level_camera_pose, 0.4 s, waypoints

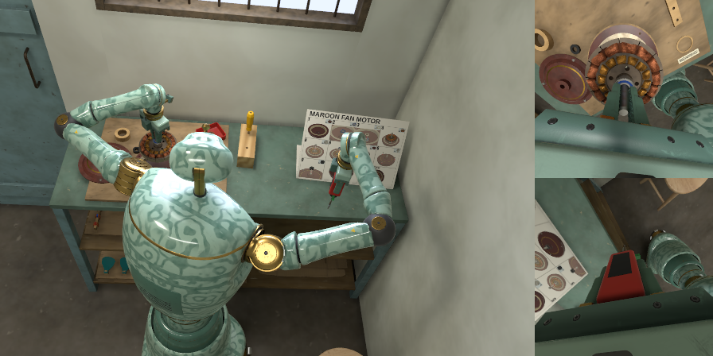R 385 1250 967, 0 100 1, -23 1 -97, 42. L -262 1300 1168, 1 100 2, 71 1 -70, 14. Base. Camera 1547, 9 79 61, 99 -11 0
R596812492500600501477501403042 L434825542501600502571501430014 B500500500

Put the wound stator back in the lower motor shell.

R596812492500600501477501403032 L434841542501600501571500430000
